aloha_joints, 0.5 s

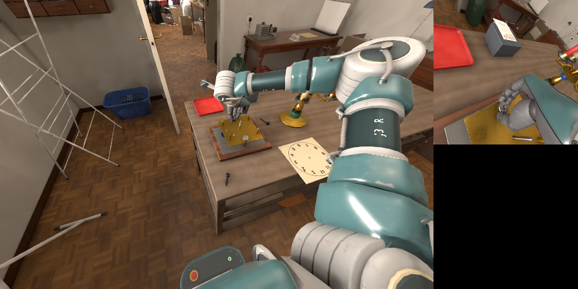R joints 114 47 -125 101 -113 82 -69, 581 -278 929, -1 0 -100, 57 -82 -1, 17, tips 14 31 124, 24 61 126, 7 64 125, -10 43 56, -22 41 51. Torso joints 638. Base. Head -20 50. Camera 126 -31 1354, 60 -22 -77, -34 -94 0
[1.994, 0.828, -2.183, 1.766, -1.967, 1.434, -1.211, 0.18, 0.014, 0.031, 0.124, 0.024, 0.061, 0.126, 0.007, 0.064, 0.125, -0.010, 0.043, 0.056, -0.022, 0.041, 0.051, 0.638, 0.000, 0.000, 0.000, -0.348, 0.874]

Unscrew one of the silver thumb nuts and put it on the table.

[1.995, 1.110, -2.136, 1.840, -1.947, 0.896, -2.225, 0.02, 0.017, 0.044, 0.120, 0.022, 0.052, 0.123, 0.006, 0.057, 0.122, -0.010, 0.043, 0.056, -0.021, 0.041, 0.052, 0.638, 0.000, 0.000, 0.000, -0.347, 0.873]
